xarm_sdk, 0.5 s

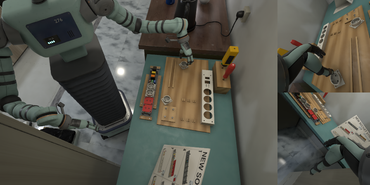R 439 -50 109, 0 0 -100, 47 88 0, 81, tips 13 -10 103, 18 89 104, 3 90 105. L 271 594 109, 0 0 -100, -98 -19 0, 51, tips 12 -7 105, 18 -71 105, 3 -71 105. Base. Camera 769 163 819, -50 12 -86, 38 92 -9
right.set_servo_cartesian([438.6, -49.7, 108.8, 179.9, 0.0, 151.9])
right.set_gripper_position(850)
right.move_thumb(12.6, -10.4, 103.3)
right.move_index(17.8, 89.0, 104.3)
right.move_middle(3.4, 89.6, 105.3)
left.set_servo_cartesian([271.1, 593.8, 108.6, -179.8, -0.1, -79.3])
left.set_gripper_position(543)
left.move_thumb(12.2, -7.2, 104.7)
left.move_index(17.9, -71.4, 105.2)
left.move_middle(3.5, -71.1, 105.3)
base.move(0.0, 0.0, 0.0)

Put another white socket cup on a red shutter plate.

right.set_servo_cartesian([438.6, -49.6, 108.6, 179.9, 0.0, 151.9])
right.move_thumb(12.6, -10.3, 103.3)
left.set_servo_cartesian([241.1, 623.4, 54.2, -179.7, 0.4, -86.9])
left.set_gripper_position(544)
left.move_index(17.9, -70.7, 105.2)
left.move_middle(3.5, -70.6, 105.4)
